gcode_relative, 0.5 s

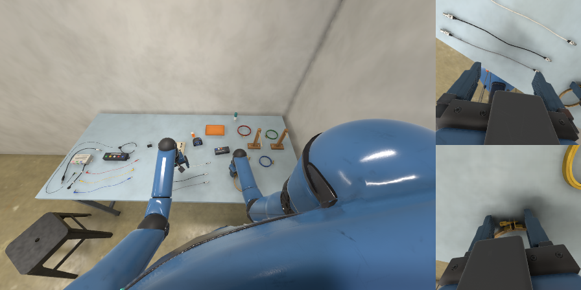R 428 -338 13, 0 0 -100, 11 -99 0, 55. L 532 -7 181, 0 0 -100, 0 -100 0, 94. Base. Camera 96 -33 925, 53 -27 -81, -45 -89 0

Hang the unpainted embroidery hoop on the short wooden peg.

T1 G91 G1 X0.2 Y-0.6 Z3.6 A0.0 B0.0 C0.0 S0.0
